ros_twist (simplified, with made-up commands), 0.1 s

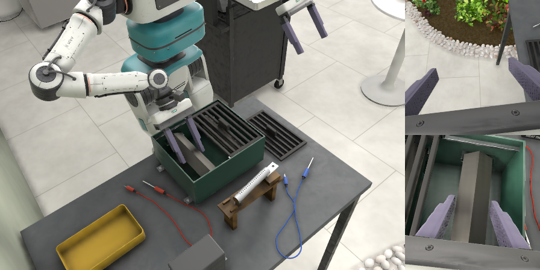R 454 -273 853, 57 -7 -82, -12 -99 0, 63. L 482 303 991, 67 -2 -75, -3 -100 0, 128. Base. Camera 1049 -707 1718, -53 43 -73, 69 72 -7

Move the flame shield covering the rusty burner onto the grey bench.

right_twist: {linear: {x: 0.000, y: 0.000, z: 0.000}, angular: {x: 0.00, y: 0.00, z: 0.00}}
right_gripper: {position: 0.047}
left_twist: {linear: {x: 0.000, y: 0.000, z: 0.000}, angular: {x: 0.00, y: 0.00, z: 0.00}}
left_gripper: {position: 0.128}
cmd_vel: {linear: {x: 0.000, y: 0.000}, angular: {z: 0.00}}
